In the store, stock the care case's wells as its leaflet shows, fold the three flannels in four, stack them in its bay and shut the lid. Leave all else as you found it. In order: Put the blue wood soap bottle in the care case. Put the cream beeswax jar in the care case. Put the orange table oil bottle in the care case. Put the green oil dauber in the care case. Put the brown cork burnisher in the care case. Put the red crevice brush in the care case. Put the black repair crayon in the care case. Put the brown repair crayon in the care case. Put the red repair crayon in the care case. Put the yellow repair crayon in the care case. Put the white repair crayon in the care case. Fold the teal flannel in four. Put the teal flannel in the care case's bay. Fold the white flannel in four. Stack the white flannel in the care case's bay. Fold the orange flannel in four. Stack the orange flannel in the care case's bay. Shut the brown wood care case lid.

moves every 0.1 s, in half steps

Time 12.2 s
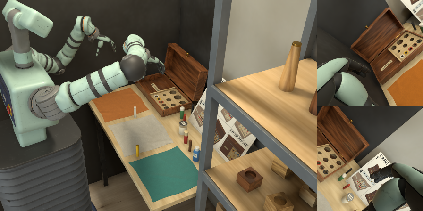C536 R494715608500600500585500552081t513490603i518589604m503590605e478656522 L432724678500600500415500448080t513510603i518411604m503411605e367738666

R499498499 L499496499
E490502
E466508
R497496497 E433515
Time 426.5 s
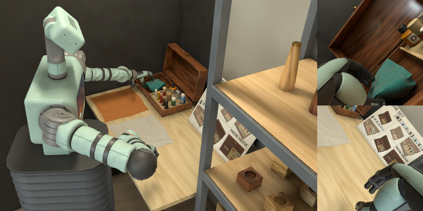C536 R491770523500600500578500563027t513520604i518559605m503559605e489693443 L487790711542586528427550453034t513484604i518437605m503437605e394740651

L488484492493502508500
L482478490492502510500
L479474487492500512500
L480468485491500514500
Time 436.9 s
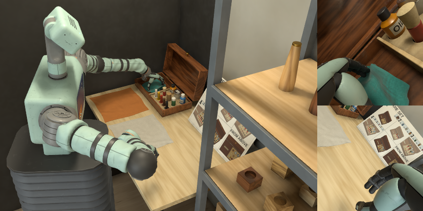C536 R491770523500600500578500563027t513520604i518559605m503559605e489693443 L497799712505600503411506455080t513508603i518411604m503410605e420731659

Lt500497501
hold
Lt500501501
Lt500503500
Lt500503499
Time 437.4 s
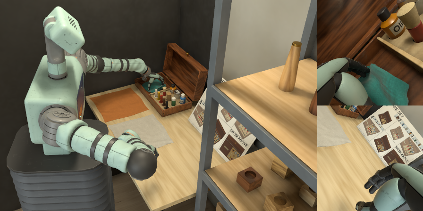C536 R491770523500600500578500563027t513520604i518559605m503559605e489693443 L497799712505600503411506455080t513508604i518411604m503410605e420731659

hold
hold
Lt500501500
hold
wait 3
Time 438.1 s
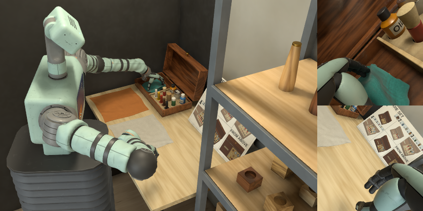C536 R491770523500600500578500563027t513520604i518559605m503559605e489693443 L497799712505600503411506455080t513510603i518411604m503410605e420731659

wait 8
Lt500500499
hold
hold
Lt500500501
hold
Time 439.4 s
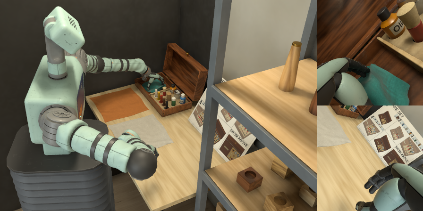C536 R491770523500600500578500563027t513520604i518559605m503559605e489693443 L497799712505600503411506455080t513510602i518411604m503410605e420731659

Lt500500501
hold
hold
L497480497
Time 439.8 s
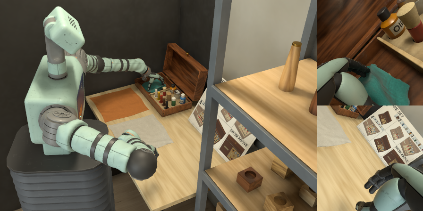C536 R491770523500600500578500563027t513520604i518559605m503559605e489693443 L497799712505600503411506455080t513510603i518411604m503410605e420731659

L497464497503502499500
L494452498503502497500
L493440496502500494500
L487436489502498494500
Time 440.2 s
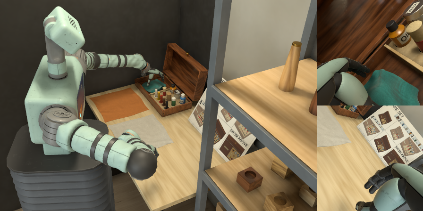C536 R491770523500600500578500563027t513520604i518559605m503559605e489693443 L496790712507600504411508455080t513511603i518411604m503410605e413726662

L481438483502498494500
L475442475501498496500
L469446466501498496500
L466450463501496496500
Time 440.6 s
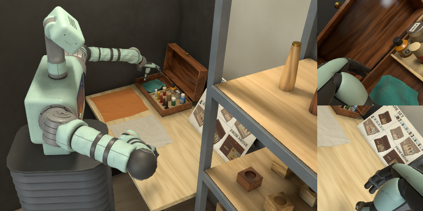C536 R491770523500600500578500563027t513520604i518559605m503559605e489693443 L492777707510599506412512454080t513511603i518411604m503410605e401718665

L464454462
L461460459497498501500
L459466459
L460472461499498504500
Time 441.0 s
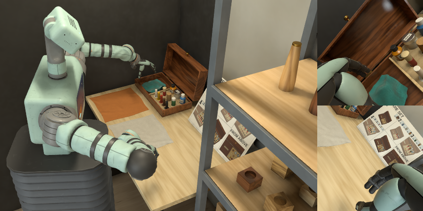C536 R491770523500600500578500563027t513520604i518559605m503559605e489692443 L483769698511599506413512452080t513511603i518411604m503410605e389712665

L465476467
L473480474
L481484481497500501500
L489490488
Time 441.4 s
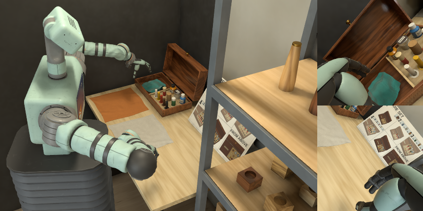C536 R491770523500600500578500563027t513520604i518559605m503559605e489692443 L477765693509599506413511451080t513511603i518411604m503410605e382709664

hold
hold
hold
R498500512500502500500t500498500i500502500m500502500 L496500486t500498501i500507502m500503500
R497504528500504500500 L491504470499500502500t500492501i500514501m500509500
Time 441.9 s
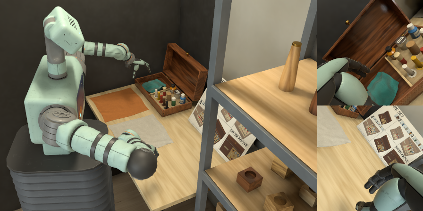C536 R491770524500600500578500562027t513519604i518559605m503559605e490693444 L477765691509599505413510451080t513510603i518412604m503411605e382709664

R496506543500504500500 L490506456499502502500t500489501i500516501m500512500
R495508551500506500500 L488508447499502502500t500488500i500512500m500512500
R496508556500506500500e518524565 L488510443497502501500t500488500i500511500m500512500
R496510560501506498500e517522569 L486510440497504501500t500488500i500513500m500512500
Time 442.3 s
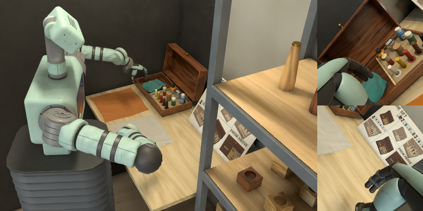C536 R491772535500600500581500559030t513518604i518561605m503561605e494698456 L475768680507600504413508452057t513497604i518429605m503425605e378712662

R496510560501506498500 L485512438t500487500m500512500
R496508560500506500500 L485512438499502504500t500489500i500505500m500511500
R495508559500506500500 L487514439499502504500t500496500i500502500m500505500
R496510560501508498500 L488516441497504503500t500497500m500504500
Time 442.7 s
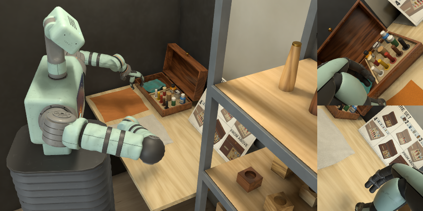C536 R490775549500600499583501555030t513518604i518561605m503561605e496704471 L472771667505600504412506454033t513484604i518438605m503438605e375717658

R496514560501508498500e496520566 L490520442t500499500i500502500m500501500
R497516558502506501500 L490526444499502502500t500490498i500507499m500504499
R498518556502506501500 L491530446499502504500t500498500i500501500m500501500
R498524554501506498500 L493532447497502503500t500490498i500506499m500504499
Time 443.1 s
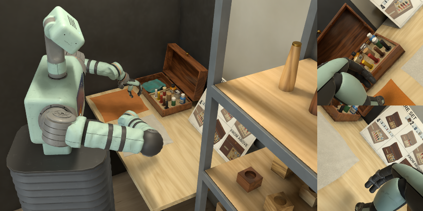C536 R490779563500600499586501550030t513518604i518561605m503561605e494709485 L470778655503600502411504455025t513479604i518443605m503440605e375724655

R499528552501506498500 L495534447497502501500t500503501i500496501m500499501
R498530550502506501500 L494534449499502502500
R500532551502506501500e478524554 L494534449499502502500
R500532549501506498500 L493534451497502503500m500499500
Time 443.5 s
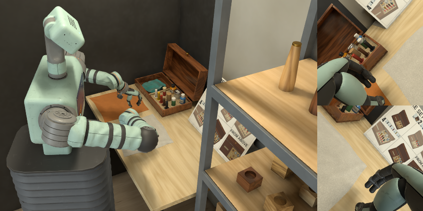C536 R490787575499600499589501546030t513518604i518561605m503561605e489715497 L469786644502600501410502456028t513481605i518440606m503440606e375733649

R500528544501506498500 L494532456
R498524537503506499500e471532535 L496526461499502502500
R499518529503504499500e473534523 L496520469
R499512521e478526516 L495514477
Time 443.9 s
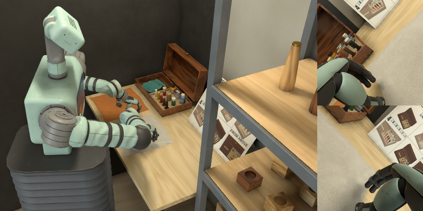C536 R491793584500600499591500542030t513518604i518561605m503561605e483722505 L468793636500600501410500457030t513482605i518439606m503440605e375739644

Re488514511 L496504486
R497498501
hold
R499498497500502500500
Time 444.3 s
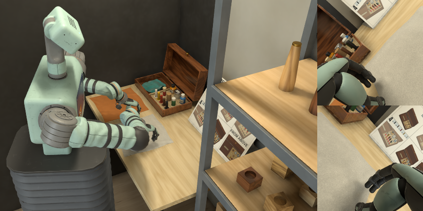C536 R490794585500600500591500542030t513518604i518561605m503561605e482723506 L468794634500600500409500458030t513482605i518439606m503439605e375740642

L501498498
hold
hold
R499504497 L499504497500502500500
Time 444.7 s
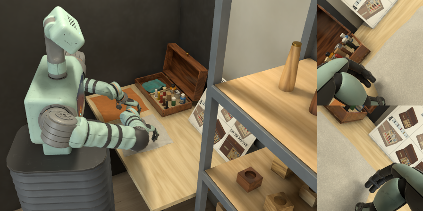C536 R490794585500600500591500541030t513518604i518561605m503561605e482723506 L468794634500600500409500458030t513482605i518439606m503439605e375740642

R501514498e489520496 L499514497
R501522498500498500500e481534494 L499524497
R501528498e477538492 L499530496
R501524498503500499500e481532494 L500524494
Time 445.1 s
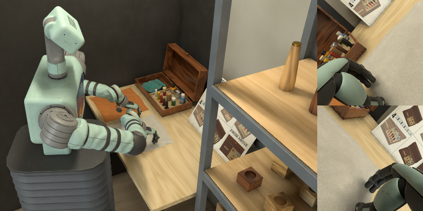C536 R491799585500600499591501542030t513518604i518561605m503561605e478729505 L468799634500600500409500458030t513482605i518439606m503439605e376742641

R499514496503500499500e487520495 L499514496
R499506496e492510497 L499506497
hold
hold
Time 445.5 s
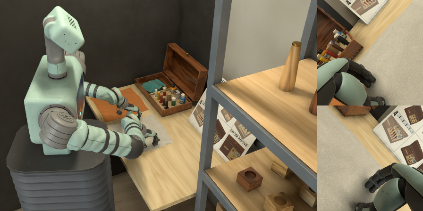C536 R491802585500600500591500542030t513518604i518561605m503561605e477732504 L468802633500600500409500458030t513482605i518439606m503439605e376743640

R498496499
hold
L498498499
R499500497 L498500499
L499502497
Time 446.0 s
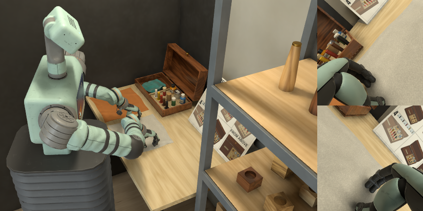C536 R491802585500600500591500542030t513518604i518561605m503561605e476732504 L468802634500600500409500458030t513482605i518439606m503440605e376743640

hold
R498500499 L499502497
hold
Li500500499
hold
Lm500499500
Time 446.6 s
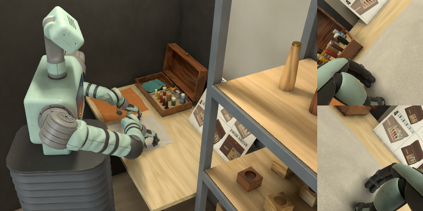C536 R491802585500600500591500542030t513518604i518561605m503561605e476732505 L468802633500600500409500458029t512482605i517439605m503440605e376743640

hold
Rt500502500i500498500m500497500 Lt500497500i500501501m500502501
Rt500504500i500496500m500495500 Lt500495500i500503501m500504501
R499500497i500496500m500495500 Li500504500
Rt500504500i500496500m500495500 Lt500495500i500506500m500505500
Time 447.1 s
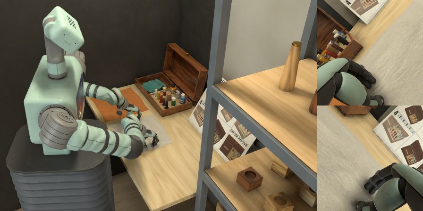C536 R491802585500600500591500542023t513521604i518557605m503556605e476732505 L469802633500600500409500458023t512478605i517442605m503443605e376743640

Rt500503500i500496500m500495500 Lt500495500i500506500m500505500
Rt500503500i500496500m500495500 Lt500495500i500505500m500505500
Rt500503500i500496500m500495500 Lt500495500i500506500m500505500
R500502500t500503500i500496500m500495500 Lt500494500i500506500m500505500
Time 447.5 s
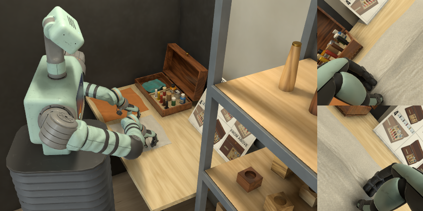C536 R491802585500600500591500542016t513524604i518553605m504551605e476732504 L468802633500600500409500458014t512476605i517448606m503449605e376743640

Rt500504500i500496500m500495500 Lt500493500i500506500m500505500
Ri500496500m500495500 Lt501492499i500507499m500505500
R499500497t500504500i500496500m500495500 Lt501492499i500507500m500505500
Rt500504500i500496500m500495500 Lt501492499i500506500m500505500
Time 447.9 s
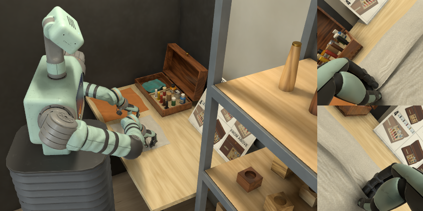C536 R491802585500600500591500542007t513527604i517548605m504545605e476733505 L468802633500600500409500458003t512470605i518455606m503454605e376743640

R501502498t500504500i500496500m500495500 Lt500498500i500506499m500505500
Rt500504500i500496500m500495500 Li500506498m500506500
Rt500505500i500496500m500495500 Lt500498499m500506499
Rt500505500i500496500 Lt501490497i499505498m500503498
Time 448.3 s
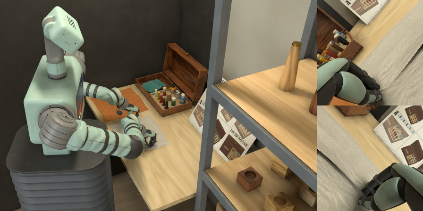C536 R491802585500600500591500542000t513529605i518543605m503540605e476732505 L469802633500600500409500458001t512472606i518459605m503458606e376743640

Ri500495499 Lt502479493i499510496m501505497
Rt500503499i500496499m500499499 L498502499t503470487i498516492m501508495
R501502498t501514495i499493497m500495497 Lt504468485i497518490m501509494
Rt502524491i498487494m501491496 Lm500510494
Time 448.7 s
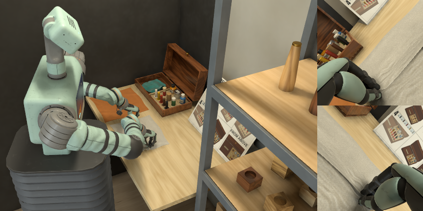C536 R491802585500600500591500542000t512530605i518541605m503539605e476732505 L468802633500600500409500458000t513470605i518458605m504458605e376743640

Rt504531486i498482491m501489494 L498502499i497519490
Rt504530486 L498504499
Rt503530486
Rm501490494
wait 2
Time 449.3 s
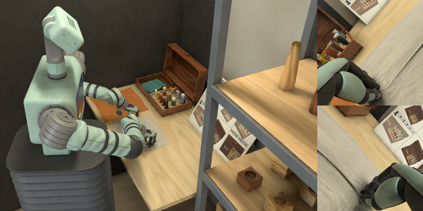C536 R491802585500600501591500542000t513531605i518541605m503538605e476732505 L468802633500600500409500458000t513469605i518458605m503458605e376743640

R501502496 L497502501
hold
L498504499
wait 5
R501496496 L498496499
R501488496 L498488499499500502500
R501478498 L500478500
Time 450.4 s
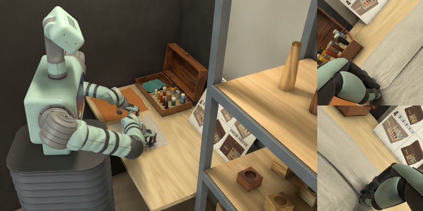C536 R491801585500600500591500542000t513532605i518541605m503538605e477732504 L468801633500600500409500458000t513469605i518458605m503458605e376743640

R499470497 L498470499m501509495
R497468497 L496468499
R497470497 L499470497
R498476499 L499476497
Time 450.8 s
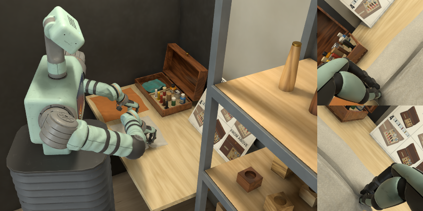C536 R491795585500600500591500542000t513532605i518541605m503538605e478731503 L468795633500600500409499458000t513469605i518458606m503462603e376741642

R500482500 L499484497
L498490499
hold
hold
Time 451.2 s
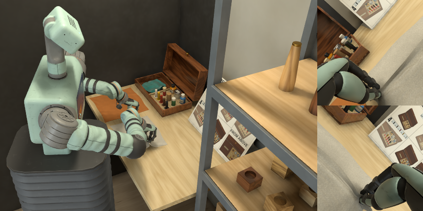C536 R491793585500600500591500542000t513532605i518541605m503538605e479730503 L468793634499600500409499458000t513469605i518458606m503462603e376740642

hold
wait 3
R499498496
L500498500
hold
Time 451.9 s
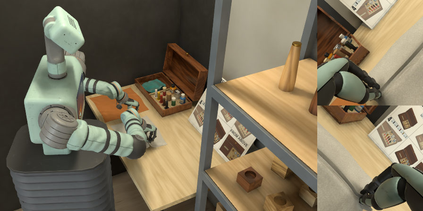C536 R491794585500600500591500542000t513532605i518541605m503538605e479730502 L469794634499600500409499458000t513468605i518458606m503462603e376740642

hold
hold
R501486498 L499488497
R503476499497500501500 L501476498
R504468499e511482504 L504468499
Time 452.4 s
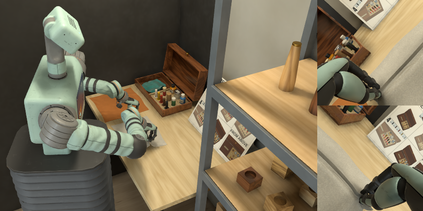C536 R492791585500600500591500542000t513532605i518541605m503538605e480729502 L469791634499600500409499458000t513468605i518458606m503462603e376740643

R506464500500500500500e512480502 L507462498501500498500
R511460499e513482498 L509460499
R513458498501502498500 L511458498501500498500
R516460495 L516458497
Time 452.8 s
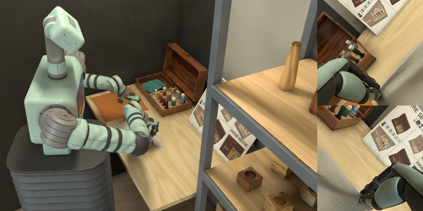C536 R494783585500600500591500542000t513532605i518541605m503538605e483725502 L471783634501600500409501458000t513468605i518458606m503462603e378739645

R518460496501500496500 L518458496501500496500
R518460496 L518462496
R518460496501500496500 L518462496503500497500
R521462494501500496500 L519462494504500495500
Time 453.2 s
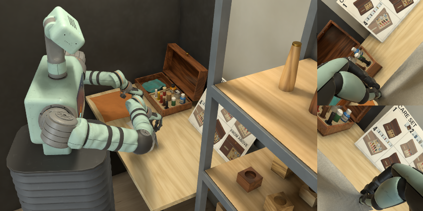C536 R499775584502600500591498541000t513532605i518541605m503538605e485722500 L476775633503600501409503458000t513468605i518458606m503462603e383740647

R521464494503500497500 L519462494
R516466495504500495500e513480494 L518466496501500496500
R515470494 L516470495501500496500
R512476496501500498500 L512476496
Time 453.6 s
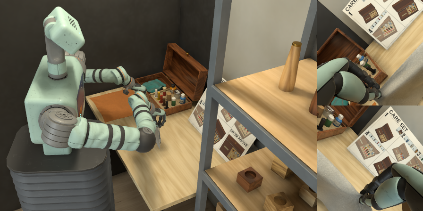C536 R503768584505600502591494541000t513532605i518541605m503538605e488718498 L480768633506600502409506458000t513468605i518458606m503462603e388740649

R508482496501500498500 L508482496501500498500
R503490497 L503488497
hold
hold
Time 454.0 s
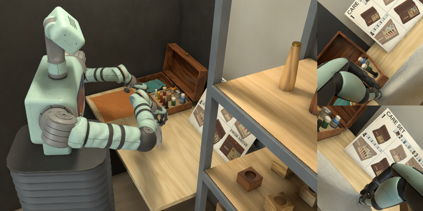C536 R505766583506600502591494541000t513532605i518541605m503538605e489717498 L482766632507600503409507458000t513468605i518458606m503462603e390741649

hold
hold
hold
hold
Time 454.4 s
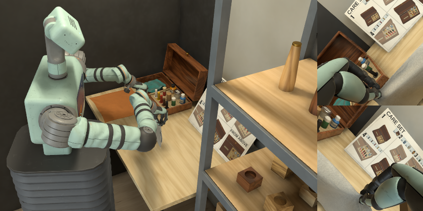C536 R505766583506600502591494541000t513532605i518541605m503538605e488717498 L482766632506600503409507459000t513468605i518458606m503462603e390741649

hold
hold
hold
hold
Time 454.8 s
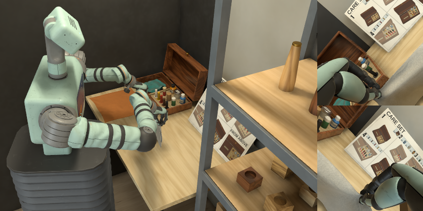C536 R505766583506600502591494541000t513532605i518541605m503538605e488717498 L482766632506600503409507459000t513468605i518458606m503462603e390741649

hold
hold
hold
hold
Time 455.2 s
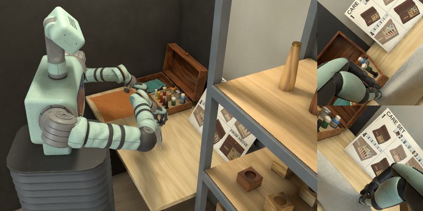C536 R505766583506600502591494541000t513532605i518541605m503538605e488717498 L482766632506600503409507459000t513468605i518458606m503462603e390741649

hold
hold
hold
hold
